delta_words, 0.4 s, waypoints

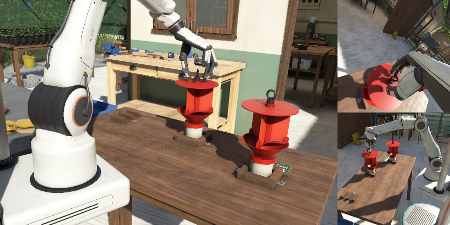R 123 248 1267, 6 100 -1, 100 -6 1, 44, tips 21 34 176, 34 99 178, 9 99 178, -14 59 90, -30 55 84. Base. Camera 1392, 1 31 95, 100 -4 0

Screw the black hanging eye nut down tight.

R near 2 ccw 34 open 1t500500500i500501500m500500500r500499503l500500500 B500500500
